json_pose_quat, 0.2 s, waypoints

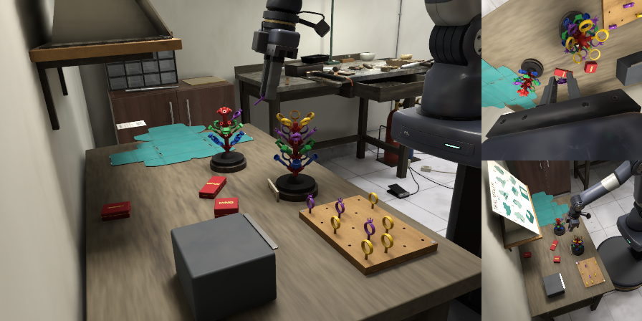R 531 -91 1007, 20 -5 -98, 19 98 -1, 21. Base. Camera 918 552 1151, -41 -84 -36, -89 46 -6
{"arm": {"position": [0.531, -0.091, 1.007], "rotation": [0.104, 0.092, 0.990, -0.014], "gripper": 0.021}, "base": [0.000, 0.000, 0.000]}

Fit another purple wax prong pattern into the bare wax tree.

{"arm": {"position": [0.540, -0.128, 0.993], "rotation": [0.065, 0.308, 0.949, 0.005], "gripper": 0.020}}
